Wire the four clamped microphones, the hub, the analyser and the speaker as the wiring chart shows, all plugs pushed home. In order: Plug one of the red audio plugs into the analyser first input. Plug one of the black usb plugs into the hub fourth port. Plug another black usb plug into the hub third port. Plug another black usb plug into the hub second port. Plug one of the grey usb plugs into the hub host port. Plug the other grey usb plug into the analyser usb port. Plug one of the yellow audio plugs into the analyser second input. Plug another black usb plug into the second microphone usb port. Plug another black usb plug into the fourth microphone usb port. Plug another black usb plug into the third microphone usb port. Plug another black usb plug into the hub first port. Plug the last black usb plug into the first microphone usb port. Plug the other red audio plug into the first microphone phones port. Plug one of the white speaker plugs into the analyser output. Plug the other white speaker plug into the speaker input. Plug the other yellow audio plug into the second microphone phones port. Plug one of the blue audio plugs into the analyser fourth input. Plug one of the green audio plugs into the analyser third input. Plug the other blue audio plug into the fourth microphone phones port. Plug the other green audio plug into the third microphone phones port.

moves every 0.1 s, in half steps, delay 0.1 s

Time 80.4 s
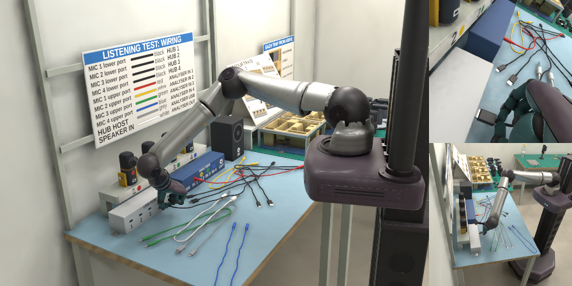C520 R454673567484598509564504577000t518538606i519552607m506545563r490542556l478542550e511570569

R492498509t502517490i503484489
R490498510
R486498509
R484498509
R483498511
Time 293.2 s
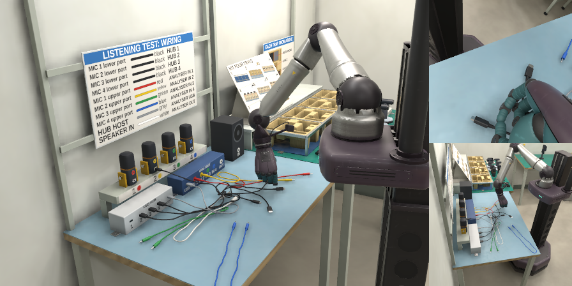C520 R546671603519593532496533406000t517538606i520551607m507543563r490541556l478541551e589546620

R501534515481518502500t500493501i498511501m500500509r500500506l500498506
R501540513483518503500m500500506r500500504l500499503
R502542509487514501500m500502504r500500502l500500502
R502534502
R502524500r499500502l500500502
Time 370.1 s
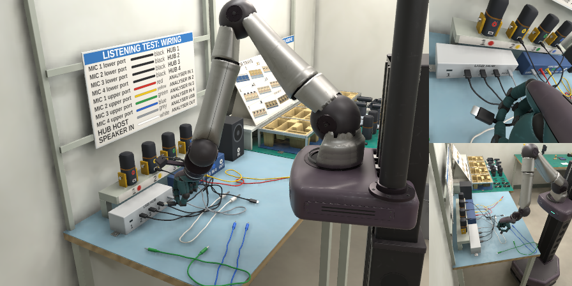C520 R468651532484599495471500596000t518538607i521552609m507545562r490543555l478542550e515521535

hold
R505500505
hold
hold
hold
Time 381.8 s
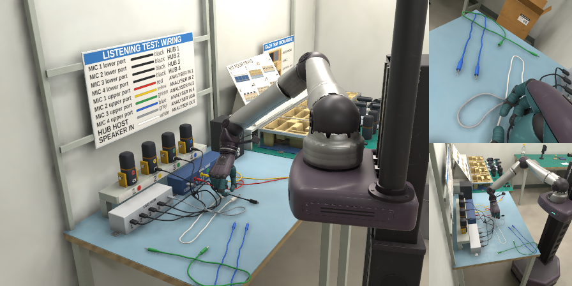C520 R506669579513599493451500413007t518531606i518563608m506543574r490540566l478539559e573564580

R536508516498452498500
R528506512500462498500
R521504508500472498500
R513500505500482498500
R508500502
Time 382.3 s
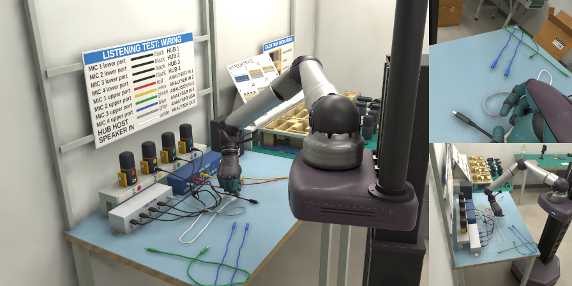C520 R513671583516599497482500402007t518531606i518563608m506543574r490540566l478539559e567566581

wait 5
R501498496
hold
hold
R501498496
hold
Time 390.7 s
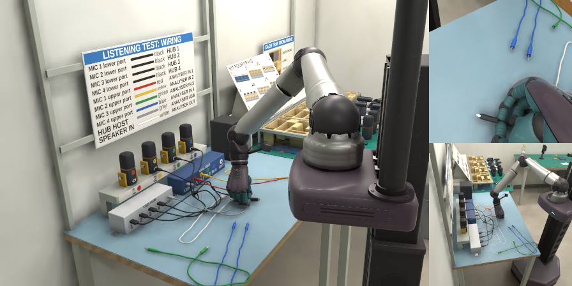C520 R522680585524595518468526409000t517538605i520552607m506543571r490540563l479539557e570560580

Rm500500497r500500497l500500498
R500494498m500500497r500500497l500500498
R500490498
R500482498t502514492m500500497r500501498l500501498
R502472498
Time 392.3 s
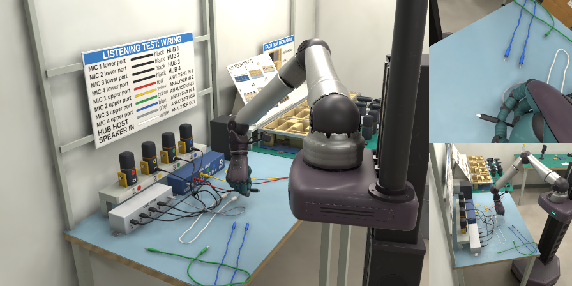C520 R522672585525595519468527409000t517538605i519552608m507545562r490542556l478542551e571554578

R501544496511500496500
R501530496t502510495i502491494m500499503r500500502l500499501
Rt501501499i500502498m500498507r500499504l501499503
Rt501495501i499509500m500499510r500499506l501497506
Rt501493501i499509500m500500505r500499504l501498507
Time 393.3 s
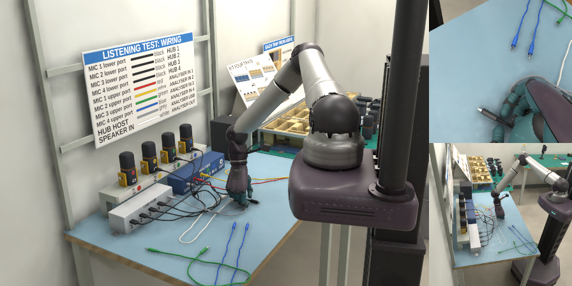C520 R522679585527593524468532411007t518531607i518563608m507543573r490541564l479539559e568556579

hold
R500500500r500499501
Rt500500499
R500500498
hold
R502500498
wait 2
R501502496498504502500
R501502496493506503500
R501502496493506503500i499501500
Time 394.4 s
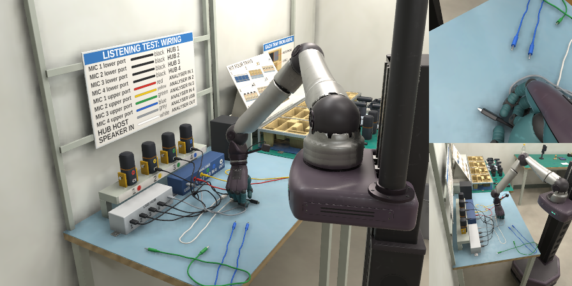C520 R522679585527593524468532411006t518532606i518562608m507543575r490540566l479539560e568557579

R501500496i499501501
hold
Ri499502501
Rt500505500i500496500
R500500498i501495500
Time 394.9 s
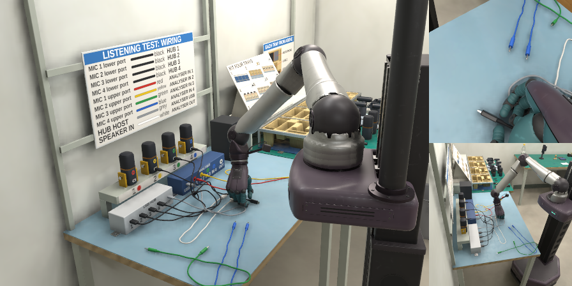C520 R522679584526594520465529411004t518533606i518561608m507543575r490540566l479539560e570558579

Ri501495500
Ri501495500
Rt500501500i501495500
Rt500499500i500499499
Rt501504497i501494496m500500498r500500499l500500499
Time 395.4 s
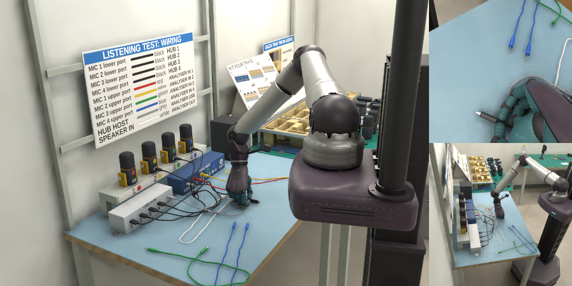C520 R522680584526594520465529411000t518536606i519555609m507543575r490540566l479539560e570558579

Rt501510494i502489493m500500497r500500497l501500497
Rt502515492i503485491m500500497
Rm500500497r500500497l501501497
Rm500500497r500500497l501501497
R500494498t501510495i502490495m500500497r500500497
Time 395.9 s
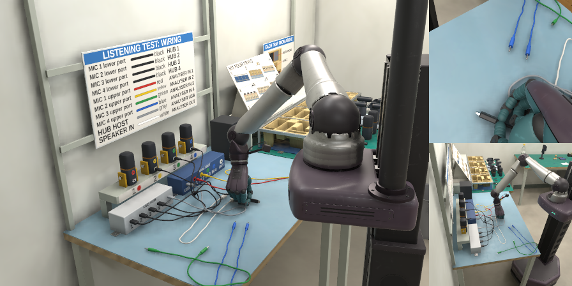C520 R522680584526594520465529411000t518538605i519552607m507543570r490540562l479539556e570558579

R500490498t500506497i501494497m500500497r500500497l500500498
R500480498m500500497r500501497l500500498
R502472498t500507497i501493496m500500497l500500498
R503458496m500500497r500501498l500501498
R503450496
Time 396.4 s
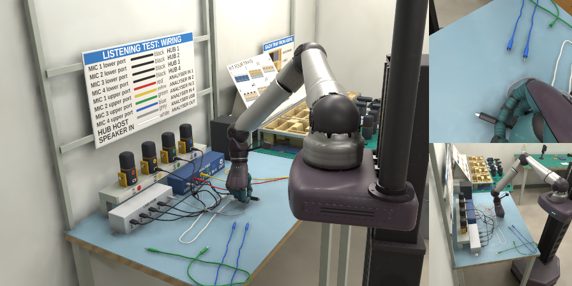C520 R522676584526594520465529411000t518537606i519552608m507543566r490541558l479540552e570556579

R501458496m500501498r499501499l500501499
hold
R500490498
Rm500501499r500502499l500501500
hold
hold
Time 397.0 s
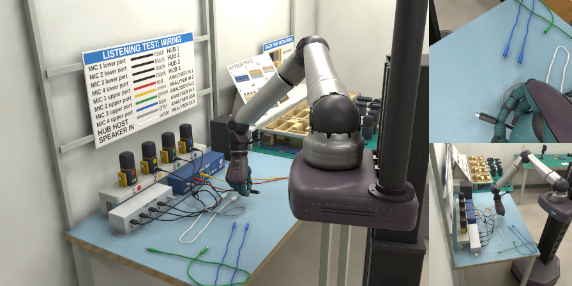C520 R522671584526594520465529411000t517537606i519552608m507545563r490543556l478542551e571551577

R495478495496510501500e513498499
R486456489489522502500
R477430483485540505500
R468416477480554506500
R461412473478562508500t501508496i502492496
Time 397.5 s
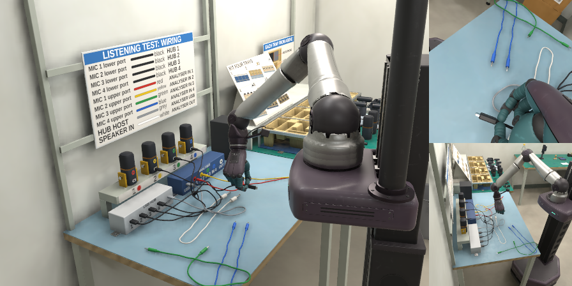C520 R519662581527596509449522417000t517537606i519552608m507545562r490543556l478542551e576548576

R455418472478568510500t501510495i502491494
R450426473481570512500t502511494i501489493
R448436473483572515500t502513493i499489492
R447444471485572515500t503514492i502487491
R447452471486572518500t503511495i502490494m500500501
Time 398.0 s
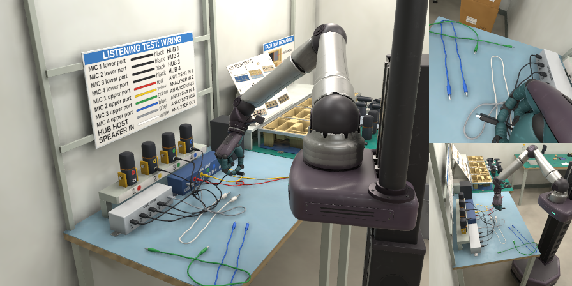C520 R509649576519597487417508444000t516538606i519551608m507545562r490543556l478542551e582542573

R447460471490574518500t502507497i501493496m500499502r500499502l501499501
R449466471492574519500t502504498i501496497m500499504r500499503l501499502
R447472471494574519500i501495497m499499504r500498504l501499503
R449476471496574520500m499499504r500499503l500499503
R448480473498574520500
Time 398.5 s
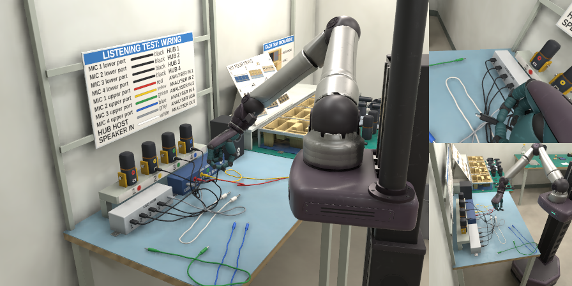C520 R496641570494597476400493497000t517537606i519552608m506544567r490541560l479540554e591537568

R449484471500574520500
R446488473504574521500
R447490471506574522500m500500502r500500501l501500501
R447494471508572522500
R447496471510572520500
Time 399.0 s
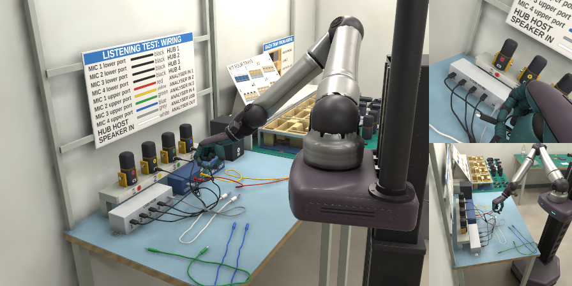C520 R484638565470594487414479546000t517537606i519552608m506543570r490541562l479540556e591539569

R447498471512574519500
R445500468515574517500
R447500469515572515500e353594547
R449500469518568514500e335598535
R455500472516560510500e343592521
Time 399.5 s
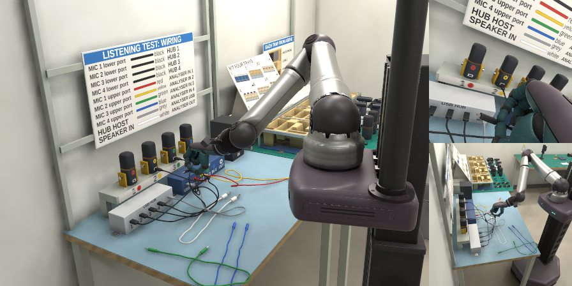C520 R474638561458590510445466577000t517537606i519552608m506543570r490541562l479540556e576550577

R462502476515550507500
R475502481509534504500
hold
R497500493504508501500
hold
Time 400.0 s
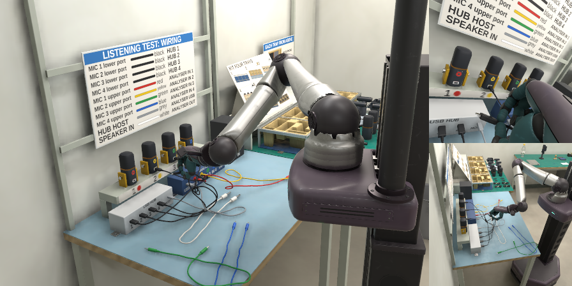C520 R468638558460587528470459586000t517537606i519552608m506543570r490541562l479540556e552564579

R500498498
hold
hold
hold
hold
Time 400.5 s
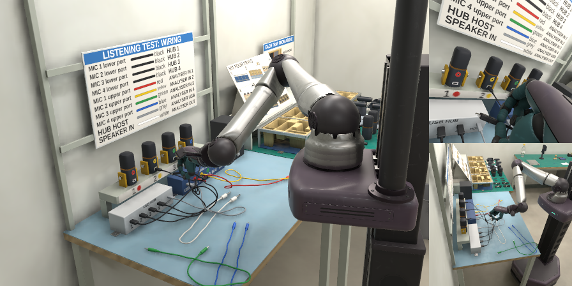C520 R467638558460587529470458586000t517537606i519552608m506543570r490541562l479540556e551564579

hold
hold
hold
hold
hold
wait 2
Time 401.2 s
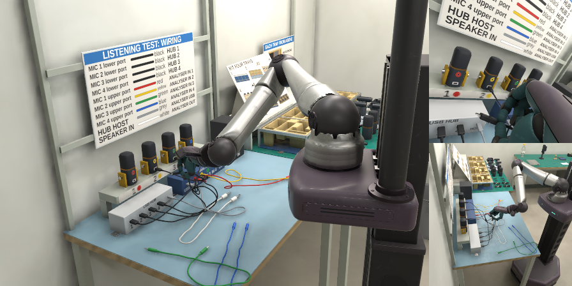C520 R467638558460587529470458586000t517537606i519552608m506543570r490541562l479540556e551564579

hold
hold
hold
hold
hold
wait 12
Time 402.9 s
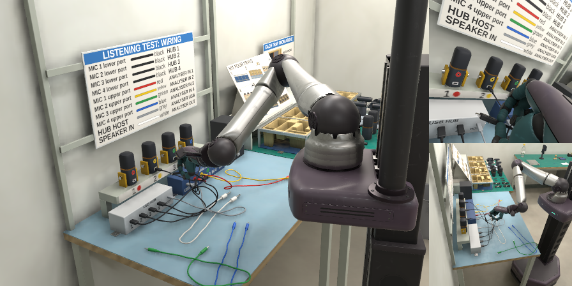C520 R467638558460587529470458586000t517537606i519552608m506543570r490541562l479540556e551564579

hold
hold
hold
hold
hold
hold
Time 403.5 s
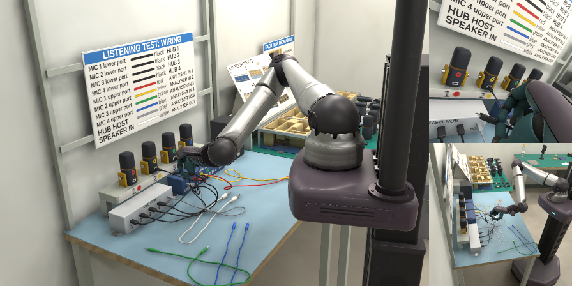C520 R467638558460587529470458586000t517537606i519552608m506543570r490541562l479540556e551564579

hold
hold
hold
hold
hold
hold
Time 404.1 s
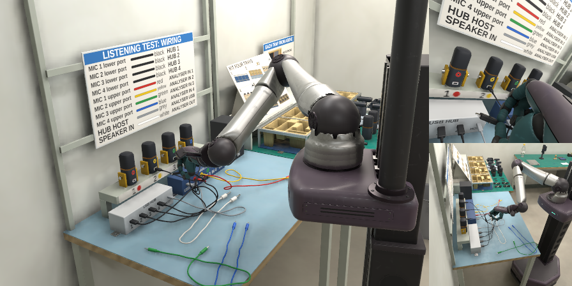C520 R467638558460587529470458586000t517537606i519552608m506543570r490541562l479540556e551564579

hold
hold
hold
hold
hold
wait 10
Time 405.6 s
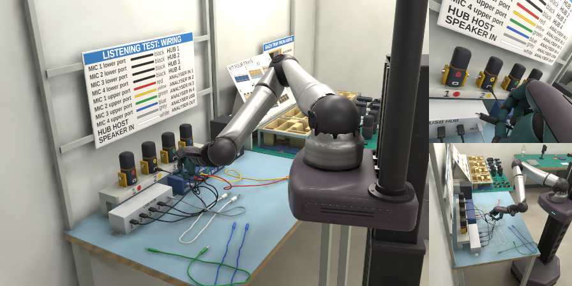C520 R467638558460587529470458586000t517537606i519552608m506543570r490541562l479540556e551564579

hold
hold
hold
hold
hold
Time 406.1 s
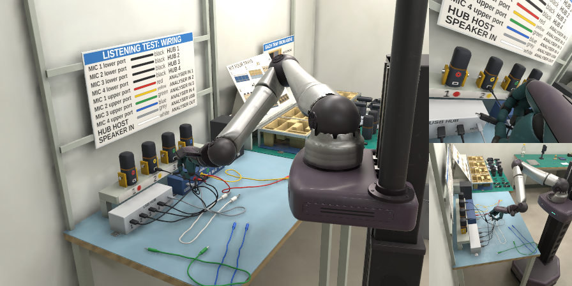C520 R467638558460587529470458586000t517537606i519552608m506543570r490541562l479540556e551564579

hold
hold
hold
hold
hold
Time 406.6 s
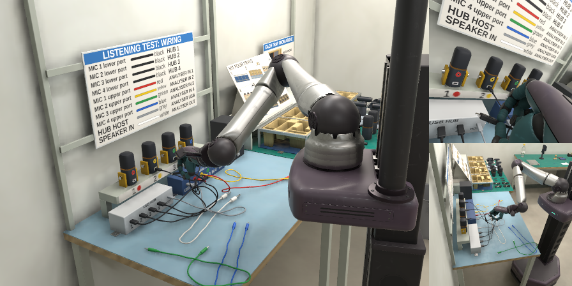C520 R467638558460587529470458586000t517537606i519552608m506543570r490541562l479540556e551564579

hold
hold
hold
hold
hold
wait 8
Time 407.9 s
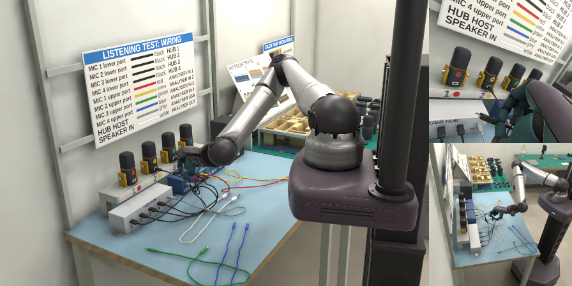C520 R467638558460587529470458586000t517537606i519552608m506543570r490541562l479540556e551564579

hold
hold
hold
hold
hold
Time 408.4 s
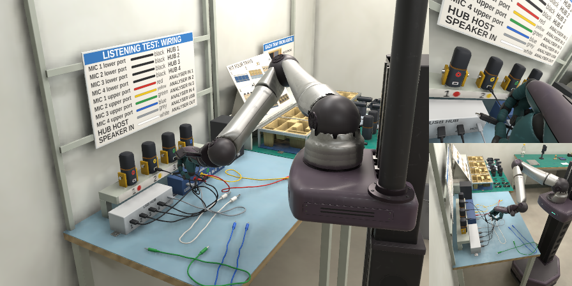C520 R467638558460587529470458586000t517537606i519552608m506543570r490541562l479540556e551564579

hold
hold
hold
hold
hold
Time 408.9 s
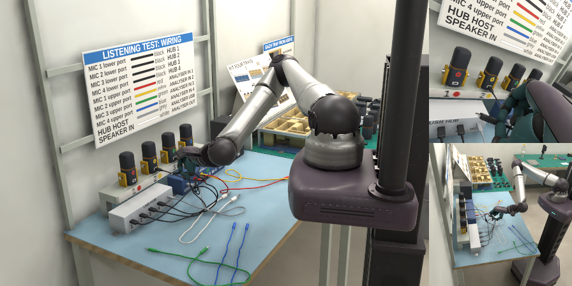C520 R467638558460587529470458586000t517537606i519552608m506543570r490541562l479540556e551564579

hold
hold
hold
hold
hold
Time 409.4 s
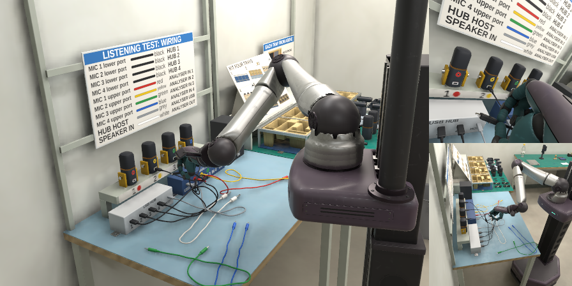C520 R467638558460587529470458586000t517537606i519552608m506543570r490541562l479540556e551564579

hold
hold
hold
hold
hold
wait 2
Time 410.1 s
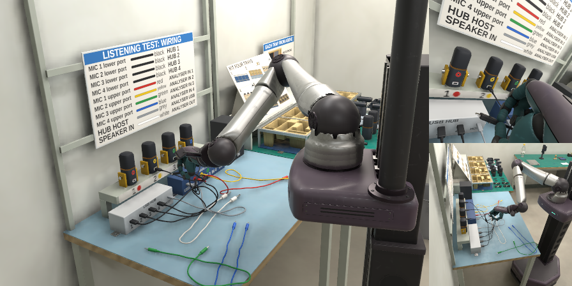C520 R467638558460587529470458586000t517537606i519552608m506543570r490541562l479540556e551564579

hold
hold
hold
hold
hold
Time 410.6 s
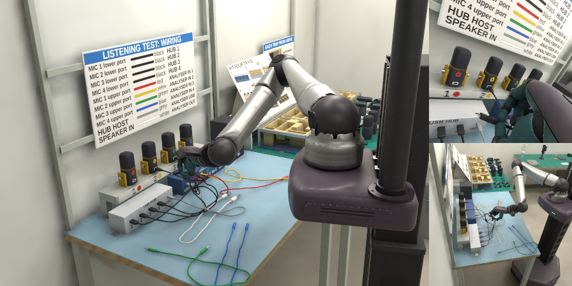C520 R467638558460587529470458586000t517537606i519552608m506543570r490541562l479540556e551564579

hold
hold
hold
hold
hold
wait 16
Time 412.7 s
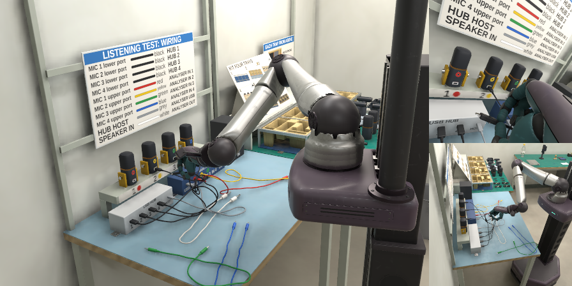C520 R467638558460587529470458586000t517537606i519552608m506543570r490541562l479540556e551564579

hold
hold
hold
hold
hold
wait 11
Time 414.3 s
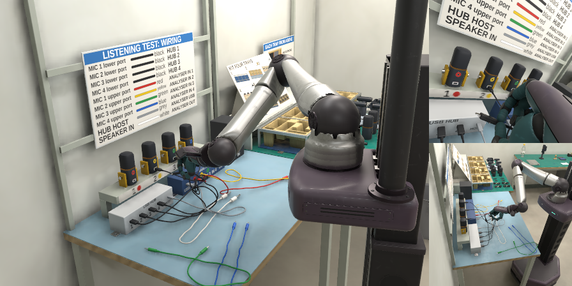C520 R467638558460587529470458586000t517537606i519552608m506543570r490541562l479540556e551564579

hold
hold
hold
hold
hold
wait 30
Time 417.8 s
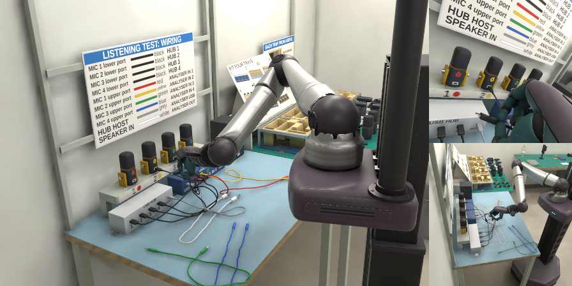C520 R467638558460587529470458586000t517537606i519552608m506543570r490541562l479540556e551564579

hold
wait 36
R493494494494492511500
R484488489487486522500
R477482485479478532500
R469480481474474537500
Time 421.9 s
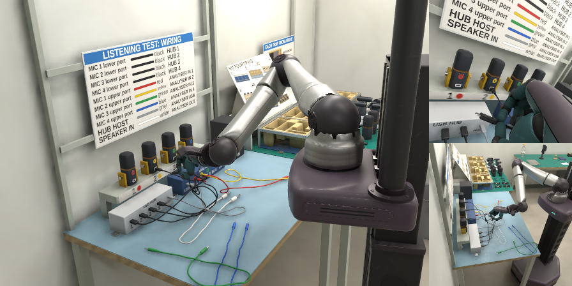C520 R466637558455586525469459586000t517537606i519552608m506543570r490541562l479540556e553565579

R466478479469470541500
R462478478467468542500e586542508
R462476478465466542500
R462476478465466542500
R465478481468468538500
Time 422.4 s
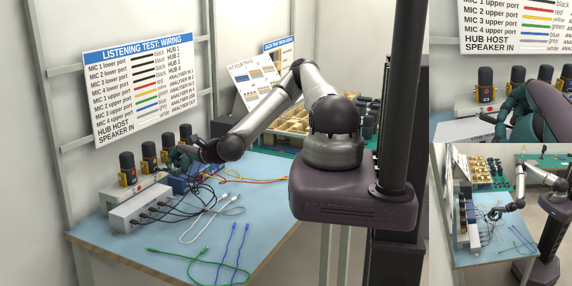C520 R457633552429570493461469587000t517537606i519552608m506543570r490541562l479540556e571572581

R469482483471474531500
R480488488479482520500t502506497i501494496m500500499
hold
Rt502508497i501493496r500500499l500500499
hold
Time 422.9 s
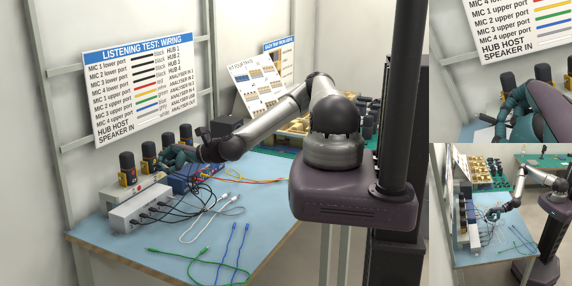C520 R452630549421555473453475585000t517537606i519552608m506543569r490541562l479540556e579580581

R500498498500500502500t502509496i502492495m500501498
hold
Rt502510495i502490494r500500499l500500499
hold
Rt502511494i502489493m500500499r500501498l500501499
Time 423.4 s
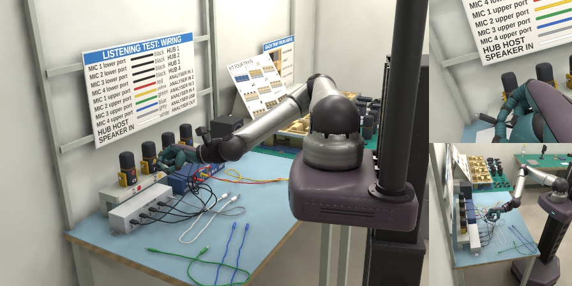C520 R451629549421554472453475585000t516538607i519552608m506544567r490541560l478540555e579581581

Rt503512493i502489492
hold
Rt503513492i502488491m500500498r500500499l501500499
hold
Rt503514492i503487491r500500499l500500499
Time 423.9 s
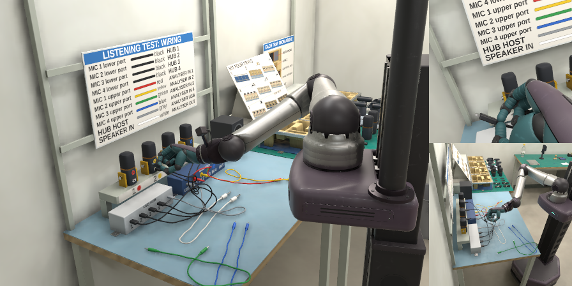C520 R451629549421554472453475585000t516538607i519552608m506544566r490542559l478541553e579581581

hold
Rt503515491i503486490m500500499r500501499l500501499
R500498498e500498502
Rt504516490i504485489m500501499r499501498e500500502
Re500498500
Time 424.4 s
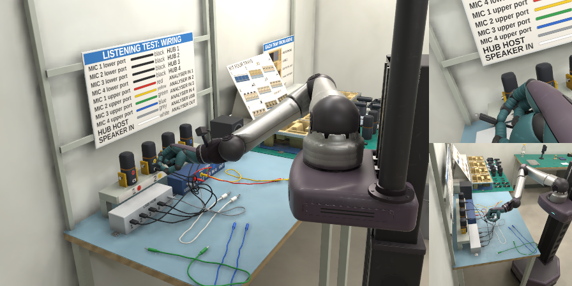C520 R451630549421554472453475585000t516538607i519551608m506544564r490543557l478542552e579581581

Re502498500
Re502496500
Re502498498
R500496498e503498496
Re503498495
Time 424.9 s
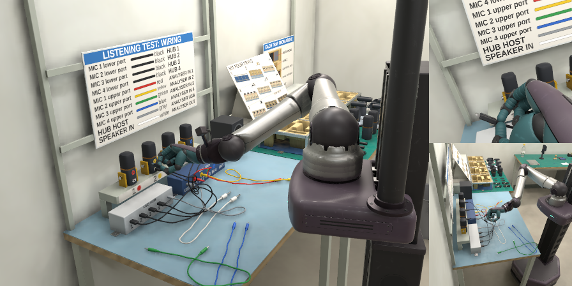C520 R451629549421554472453475585000t516538607i519552608m506545564r489543556l478542552e579581581

Re504496491
Re506496489
Re507496487
Re507496485
Re508496483
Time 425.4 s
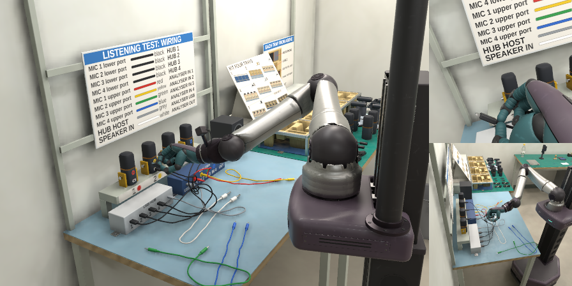C520 R451629549421554472453475585000t516538607i519552608m506545564r489543556l478542552e580581579

Re508498483
R503500496e508498483
Re508498483
Re508498483
Re507500485
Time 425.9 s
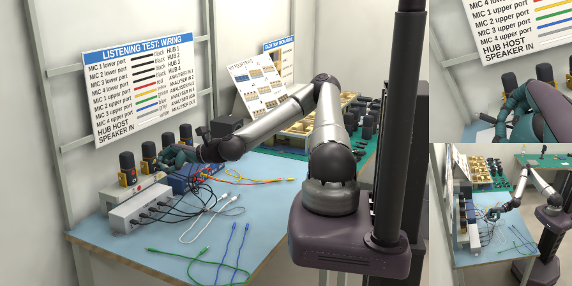C520 R452629549421554472453475585000t516538607i519552608m506545564r489543556l478542552e581580576

R500500498e505500487
Re504500491
hold
hold
hold
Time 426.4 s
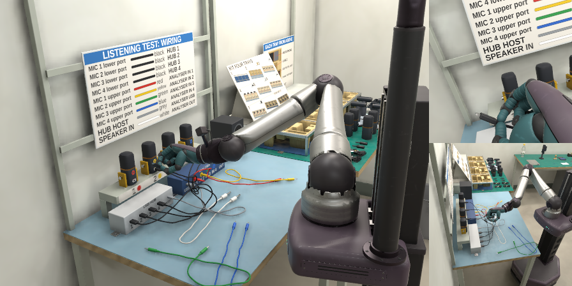C520 R451629549421554472453475585000t516538607i519552608m506545564r489543556l478542552e582580573

hold
hold
hold
hold
hold
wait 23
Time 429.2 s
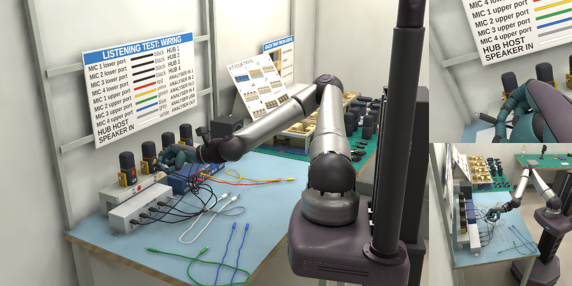C520 R451629549421554472453475585000t516538607i519551608m506545564r489543556l478542552e582580573

hold
hold
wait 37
R502502498504510499500
R504506499509522498500
R506512499515536495500
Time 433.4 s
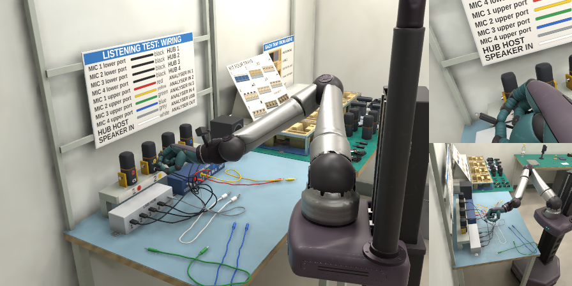C520 R452630549421555473454475585000t516538607i519551608m506545564r489543556l478542552e582580573

R508516500520546492500
R508520500525558489500e367474491
R510522502530566486500e336484483
R510524502530570484500
R510524502531572480500
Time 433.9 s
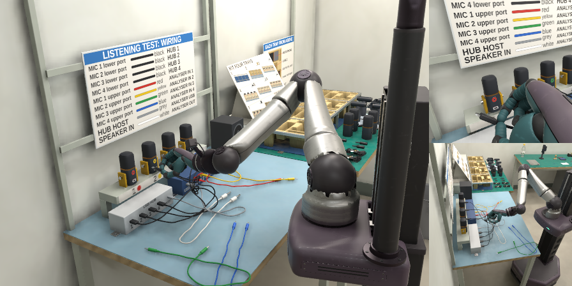C520 R453634551421561511485463592000t516538607i519551608m506545564r489543556l478542552e555575571

R508524502531572478500e313494435
R508526502530572475500e319480407
R506524501530572474500e333472390
R505522503528572473500e352478384
R505522505526570471500e367478371
